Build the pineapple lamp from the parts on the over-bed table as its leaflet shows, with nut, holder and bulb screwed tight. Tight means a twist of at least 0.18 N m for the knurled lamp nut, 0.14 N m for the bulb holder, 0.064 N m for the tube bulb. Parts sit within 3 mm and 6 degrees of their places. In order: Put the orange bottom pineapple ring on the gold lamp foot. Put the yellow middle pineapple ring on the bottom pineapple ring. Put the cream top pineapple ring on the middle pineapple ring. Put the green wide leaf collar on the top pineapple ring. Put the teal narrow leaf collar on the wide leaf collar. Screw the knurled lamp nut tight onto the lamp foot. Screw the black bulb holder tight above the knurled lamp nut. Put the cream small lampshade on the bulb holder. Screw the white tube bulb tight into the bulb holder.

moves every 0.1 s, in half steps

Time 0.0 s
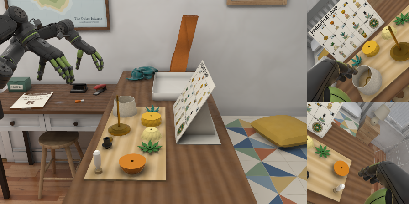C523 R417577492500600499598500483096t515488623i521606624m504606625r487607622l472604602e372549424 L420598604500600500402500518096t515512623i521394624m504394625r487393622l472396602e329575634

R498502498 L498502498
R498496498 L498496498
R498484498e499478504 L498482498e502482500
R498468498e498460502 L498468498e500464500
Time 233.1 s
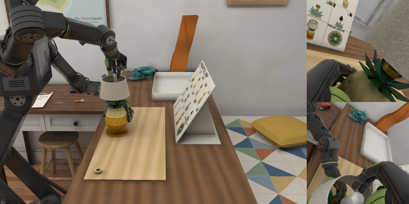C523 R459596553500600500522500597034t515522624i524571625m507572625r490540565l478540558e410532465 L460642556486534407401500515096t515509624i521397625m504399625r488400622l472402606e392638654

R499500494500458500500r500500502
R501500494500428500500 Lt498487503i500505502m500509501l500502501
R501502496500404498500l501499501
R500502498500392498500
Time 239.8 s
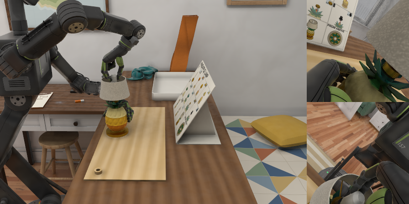C523 R458596553501600500402500480016t510530623i524560625m506562625r490543556l478541551e433531503 L460642556486534407401500515096t515509624i522398625m504399625r487400622l472404606e392638654

R499502494500528500500e510510521
R499502494502522500500
Rt514523492
R499502496500502500500
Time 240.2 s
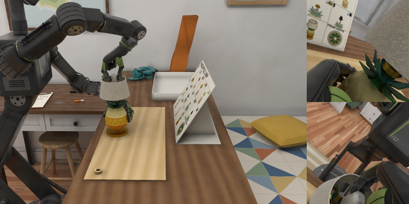C523 R458596553500600500400500493016t510530623i524560625m506562625r490543556l478541551e433532499 L460642556486534407401500515096t514509624i522398625m504399625r487400622l472404606e392638654

Lt499487503i499503501r500503501
hold
Rt511518495i498492497m500492497 Lt499490502i499502501m500507500r500502500
R497502496t504506499i499497499m500497499 Lt499497501i500501500m500502500r500501500
R497502496500498500500t500499500i500501500m500501500 Lt500501500i501500500m500499500r500499500l500499500
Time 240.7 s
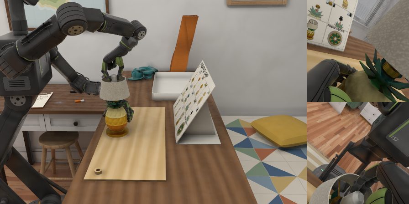C523 R458596553500600500400500493017t511529624i524561625m506562625r490543556l478541551e433532500 L460642556486534407401500515096t515509624i521397625m504399625r487401622l472404606e392638654

R497502496500494500500t500497500i500503500m500504500 Lt500503499i501498499m500496500r500496500l500497499
R499500496500492500500t500495500i500505500m500506500 L495500497t500504498i500495498m500494499r500494500l500496498
R499494496t502488500i500514500m500513500r500499502l500499501 L498494511t499512493i499484491m500484493r500485494l500481487
R499486496t503491500i500512500m500510500r500498506l501498505 L499488527t501515491i499482488m500485492r500488494
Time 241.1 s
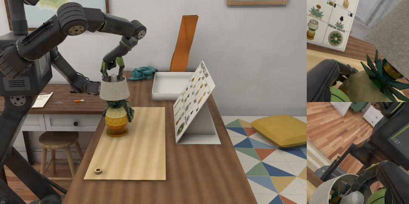C523 R458595553500600500401500489029t511523624i524567625m506568625r490542557l478541551e433532501 L460641557486534407401499515096t515515622i522393624m504392624r487394621l472398603e392637655

R499472494500496498500t503494500i500508500r500499504l500499504 L502480546t499511494i499486491
R498464490500490498500t503499500r500499503l500499503 L504474560t500504497i500495496r500492495l500495496
R500464478500472498500r500500502l500500502 L506466568500502500500i500500501
R502470463498452498500 L508458570
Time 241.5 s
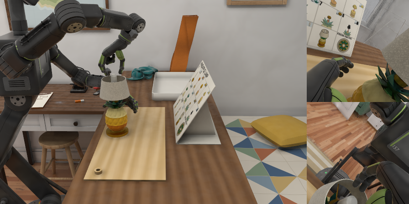C523 R459588551501600500402501479042t515518624i524575625m506575625r490541561l478540556e432530501 L462636570486534407401500515096t515525615i521380615m504380617r487381614l472384593e392630667

R503482449498428498500r500500502l501500502 L508448568
R505492436495408497500r500500502e491480532 L508442568i500501500
R506498430495398495500r500500502l500500502e485472519 L507442566i500501500
R506498428495396495500r500500502l500500502e471460509 L506446560
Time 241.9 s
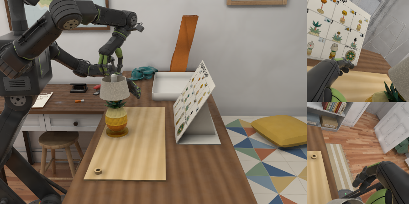C523 R460585540503600499434501425042t515518624i524575625m506575625r490541564l478539558e428527496 L464624587486534407401500515096t515525615i521381616m504380617r487380613l472384593e391620679

R505498426497394494500e463462488 L506456546
R505498424497394494500r500499501e463478464 L503472528
R507500426499396494500e462494444 L501488508
R509500425501396494500e457508428 L499498496
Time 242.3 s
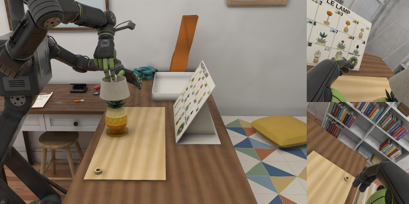C523 R461585525507600502507501400042t515518624i524575625m506575625r490540566l478539559e417525478 L465617595486534407401500515096t515525615i521381616m504380617r487380613l472384593e390615684

R509498425501396494500e452534411
R507498426503396493500e445558406
R508500428503400495500e438570413 L499502492
R508498432503402495500e437576430
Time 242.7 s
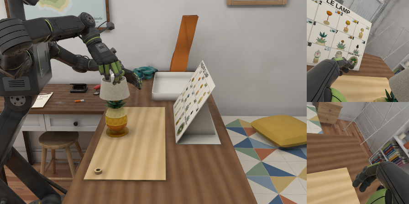C523 R463584510506599509574501433042t515518624i524575625m506575625r490540566l478539559e399544451 L465617595486534407401500515096t515525615i521381616m504380617r487380613l472384593e390615684

R507498438503410495500
R506498444503420495500
R505498459501440496500
R503500473500460498500
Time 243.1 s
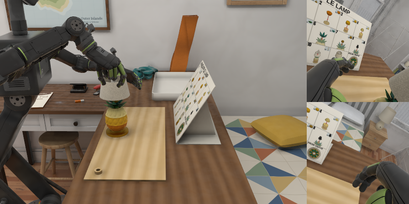C523 R464584500502599514599500485042t515518624i524575625m506575625r490540566l478539559e385564440 L465617595486534407401500515096t515525615i521381616m504380617r487380613l472384593e390616684

R500500486500480498500
hold
hold
hold
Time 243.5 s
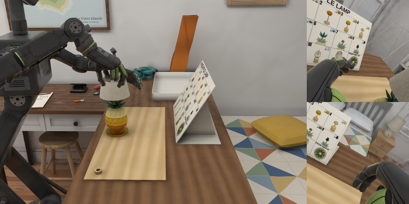C523 R464583498502599514600499494042t515518624i524575625m506575625r490540566l478539559e384567439 L465617595486534407401500515096t515525615i521381616m504380617r487380613l472384593e390616684

hold
hold
hold
L499500494
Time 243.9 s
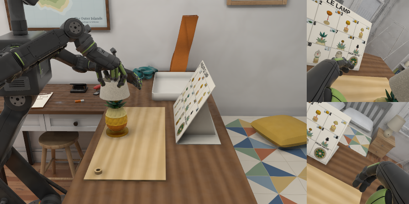C523 R464584498502599514600499494042t515518624i524575625m506575625r490540566l478539559e384567439 L465617595486534407401500515096t515525615i521381616m504380617r487380613l472384593e390616684

hold
hold
hold
hold
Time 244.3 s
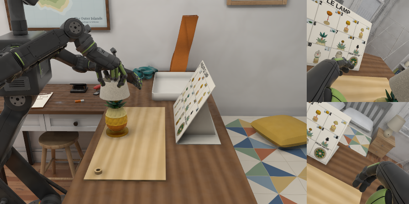C523 R464584498502599514600499494042t515518624i524575625m506575625r490540566l478539559e384567439 L465617595486534407401500515096t515525615i521381616m504380617r487380613l472384593e390616684

done
